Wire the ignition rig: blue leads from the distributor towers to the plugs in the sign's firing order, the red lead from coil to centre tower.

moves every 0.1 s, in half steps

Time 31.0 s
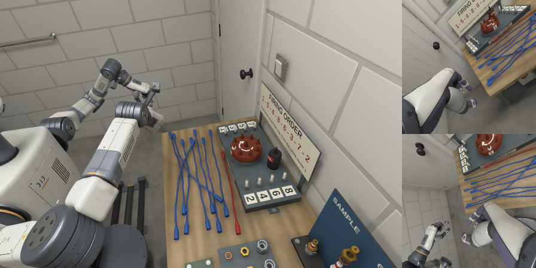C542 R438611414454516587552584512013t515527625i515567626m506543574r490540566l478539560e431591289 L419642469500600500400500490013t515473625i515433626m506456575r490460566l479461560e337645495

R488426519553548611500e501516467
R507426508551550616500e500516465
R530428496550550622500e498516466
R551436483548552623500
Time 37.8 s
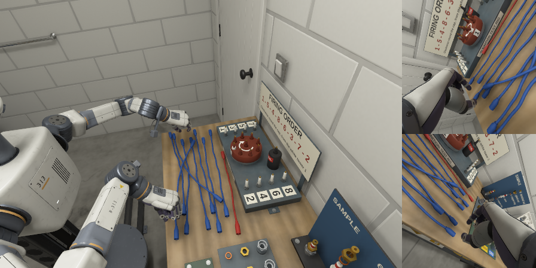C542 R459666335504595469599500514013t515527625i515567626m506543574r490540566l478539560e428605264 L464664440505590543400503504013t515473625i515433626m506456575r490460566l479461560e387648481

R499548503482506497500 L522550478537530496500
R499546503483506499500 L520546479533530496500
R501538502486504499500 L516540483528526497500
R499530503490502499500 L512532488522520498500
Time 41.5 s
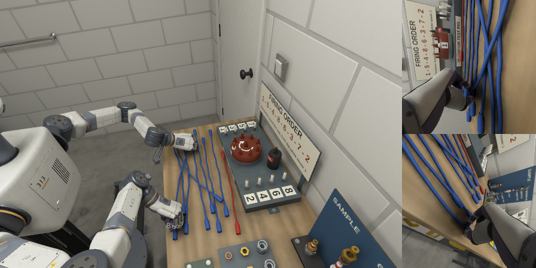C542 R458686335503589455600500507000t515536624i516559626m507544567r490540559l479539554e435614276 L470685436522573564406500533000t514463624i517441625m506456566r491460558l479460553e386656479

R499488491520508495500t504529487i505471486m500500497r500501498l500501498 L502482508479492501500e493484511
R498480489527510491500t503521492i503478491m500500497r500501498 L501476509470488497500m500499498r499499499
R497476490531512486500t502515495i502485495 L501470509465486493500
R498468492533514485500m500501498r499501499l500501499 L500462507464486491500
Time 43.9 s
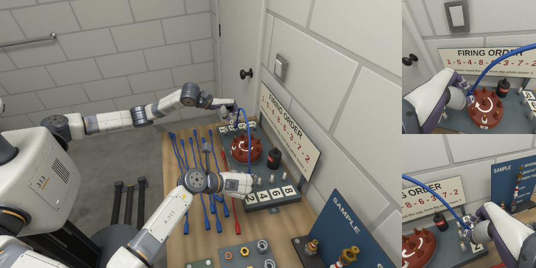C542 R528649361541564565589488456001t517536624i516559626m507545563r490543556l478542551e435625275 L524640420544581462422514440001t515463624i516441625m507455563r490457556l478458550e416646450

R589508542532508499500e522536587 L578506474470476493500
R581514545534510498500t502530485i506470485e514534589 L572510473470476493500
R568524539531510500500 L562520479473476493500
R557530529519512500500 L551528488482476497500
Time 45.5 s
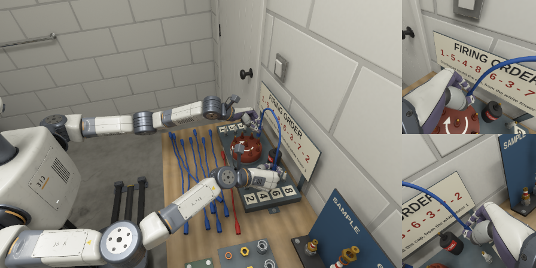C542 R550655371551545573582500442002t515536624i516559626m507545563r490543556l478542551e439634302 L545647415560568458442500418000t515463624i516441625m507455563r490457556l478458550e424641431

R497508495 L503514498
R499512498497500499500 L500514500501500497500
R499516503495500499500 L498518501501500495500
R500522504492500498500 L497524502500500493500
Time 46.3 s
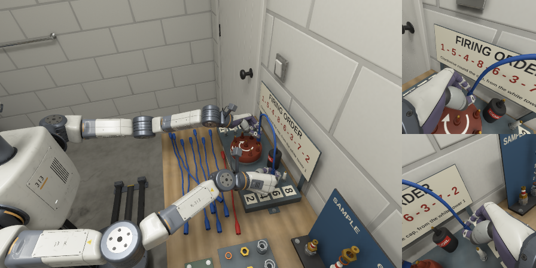C542 R550661371552549570581496442002t517536625i516559626m507545563r490543556l478542551e438637304 L545654414564565459443504418000t517463624i516441625m507455563r490457556l478458550e422647431

R508550505497514507500t501529487i506471487 L510554501501486509500
R508552505497518507500t501532484i505467483 L510556501501482509500
R507554508497520507500t501535481i507464480 L512554500501480509500
R507546508499518505500t501537480i508462478 L512552500501480509500
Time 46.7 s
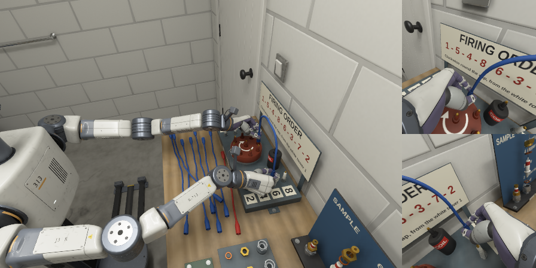C542 R549663371559550563574496433000t520537624i517560626m507545563r490543556l478542551e438639309 L545655415568566466452504412000t518463624i517441625m507455563r490457556l478458550e423647428

R507540508499512505500e500500519 L510546501500486507500
R508530505500506504500e499500503 L508536502499492505500
R508516505e501498497 L507522500499498503500
R505508504501502502500e501498495 L504512500
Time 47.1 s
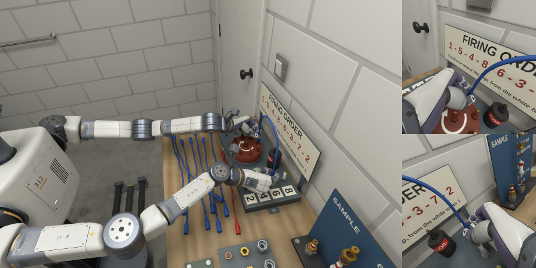C542 R549663371563549560571496429000t519538624i516560626m507545563r490543556l478542551e438638309 L545655414570565470457505410000t518463624i516440625m507455563r490457556l478458550e423647427

R505508504 L504510500
R504508502 L503510501499498503500
R504508502499500503500 L503512501
hold
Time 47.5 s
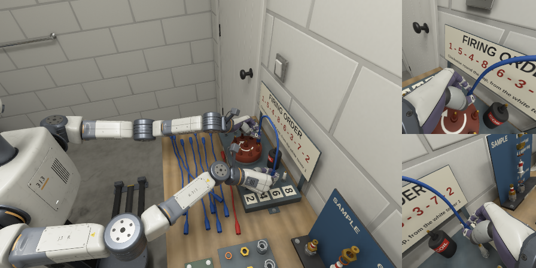C542 R550663371563549560570496429000t518538624i516560626m507545563r490543556l478542551e438637309 L545655414570565470457504410000t517463624i516441625m507455563r490457556l478458550e423647427

hold
hold
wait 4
Rt503534482i507463480 L503510501
R501506502t501518493i503481493 L503506501498500501500
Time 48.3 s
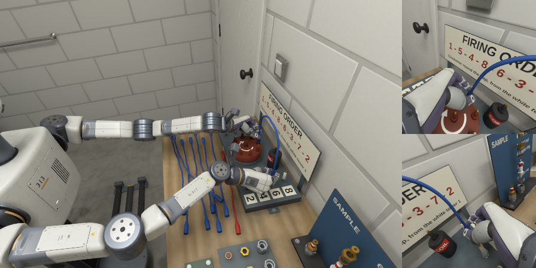C542 R550663371563550560570496429000t518538624i516560626m507545563r490543556l478542551e438637309 L545655414570565470457504410000t517463624i516441625m507455563r490457556l478458550e423647427

R501504502500500500500t500499500i500501500 L500500500
R501502502t500498500i500502500 L500498500500500500500
Rt500496500i500504500
Rt499490500i499508499m500499503r500498502l500499502
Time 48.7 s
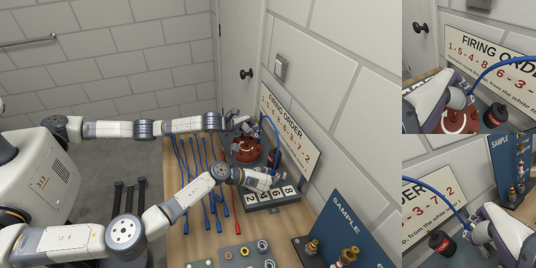C542 R550663371563550560570496429006t518534624i516564626m507545563r490543556l478542551e438637308 L545655414570565470457504410000t516463624i516441625m507455563r490457556l478458550e423648427

R500502500t498488500i499508499m500500504r500499504l500499503
R490498492t498492500i500503499m500497506r500498507l501498505
R480496482t498498500i500499500m500499507l501499503
R471496471m500500506r500500504l501498504 Lt505463480i507535480
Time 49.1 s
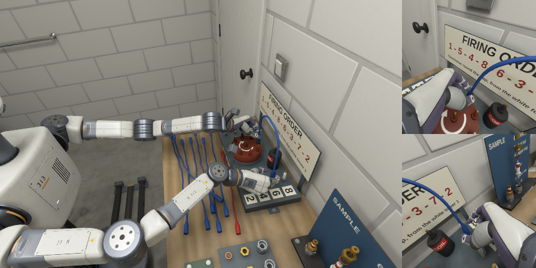C542 R547662369563550560570496429016t515525624i515569625m507543570r490541563l478540556e438637304 L545655414570565470457504410000t516463624i516441625m507455563r490457556l478458550e423648427

R467496469m500500503r500500502
R474496476m500500502r500500502l501499503
R485498486m499500502
Rr500500502
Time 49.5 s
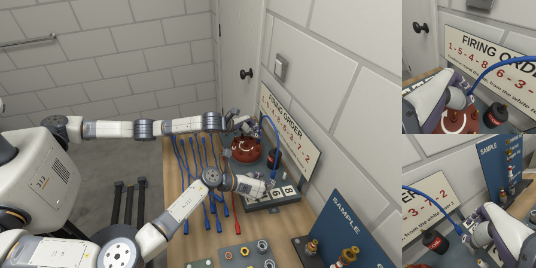C542 R542662365563550560570496429015t515526624i515568625m506543573r490541565l479539559e438638294 L545655414570565470457504410000t516463624i516441625m507455563r490457556l478458550e423648427

Rr500499501
Rm500501501
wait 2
Rt500503499i500497499 L500500500t503480492i503519492
Rt501510498i501489498m500500498r500500498l500501499 L500502500t501500500i500501500
Rt500504499i500495499m500500499r500501500l500501500 Lt500502500i500498500
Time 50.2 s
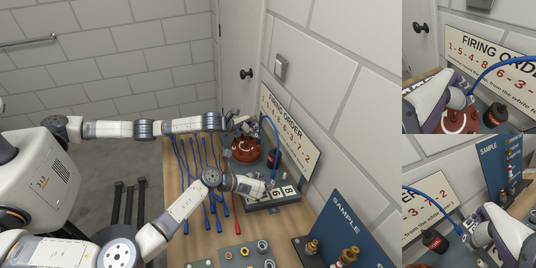C542 R542662365563550560570496429010t515529623i516565625m506544574r490540565l479539559e438638294 L545655414570565470457504410001t516464624i516440625m507455563r490457556l478458550e423648427

Rt501511497i502489497m500500498r500501498l500501499 L500500500t500504500i500496500
Rt499495501i499506501m500500501r500500501l500500501 Lt500509500i500493500m500500502r500501502l500501501
R496500498 L497498502t499509500i499493500m500500504r500504504l501502505
R483492487496496500500t499492502 L477492512502502503500t499506500i499497500m500500506r500501505l500502504
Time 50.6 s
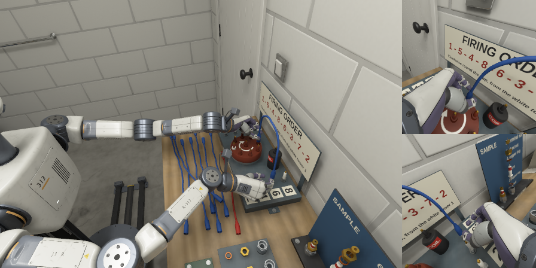C542 R542662365563550560570496429009t515530623i516564625m506544574r490540565l479539559e438638293 L545654414570565470457504410013t516472624i516433626m507455565r490458558l478459552e423648428

R469484476488492500500 L454486521507504508500t499501500i499501500m500500506r500501503l501502506e483518550
R459478475474486499500 L438484526517508513500r500499504e481514561
R458480481463480501500 L432486527526512519500l501500504
R459484487456476501500e496452458 L430490531529516525500m500500502r500499503l500500502
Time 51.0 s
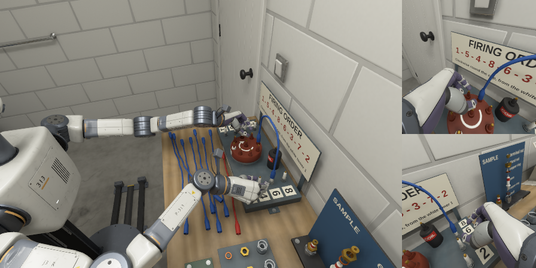C542 R535658360558559556576485437013t515527624i515566625m506544574r490540566l479539559e437633283 L533652419562574474452510413014t515473624i515433626m507455571r490459563l479461558e419651438

R460488492454474502500 L425494534530516526500r500500502
R457490495454474502500 L418498535530516526500m500500502l500500501
R457492498454474502500 L413500534530514526500r500501501e469494561
R454498502454474502500 L408506537530514526500m500500501r500501501
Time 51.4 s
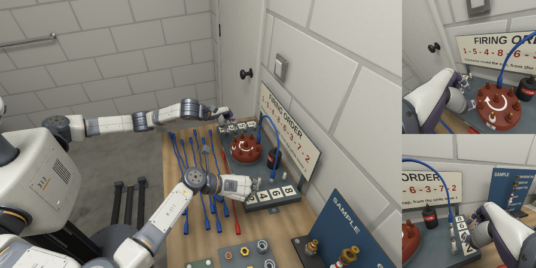C542 R526657358548576544586468460013t515527624i515566625m506544574r490540566l479539559e436624277 L516651426546588486441518421014t515473624i515433626m507456573r490459565l478461560e414652450

R455500506456476501500 L406508538530516526500m500501501
R457504510456476501500 L406514538528516527500
R458504511454474502500 L404516539529516529500m499501501
R458508511454474502500 L404520539531514528500
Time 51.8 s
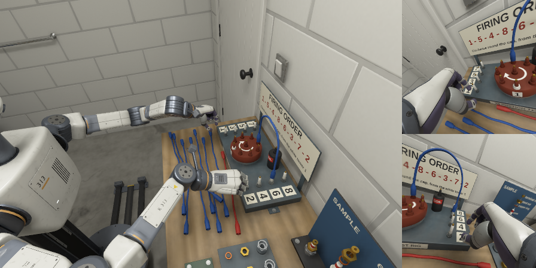C542 R516658359542587525591460488013t515527624i515566625m506544574r490540566l479539559e435617276 L496654434528596501430521432013t515473624i515433626m506457574r490460566l478461560e406652462

R457510514454476502500e498462513 L406520538530514526500m500500501e456492555
R458514516454476502500e500462519 L408524537530516526500e453490554
R459516518454474502500e502466522 L411526535530516526500e454492548
R462520518456474501500e501472525 L415530533530514526500e457494540
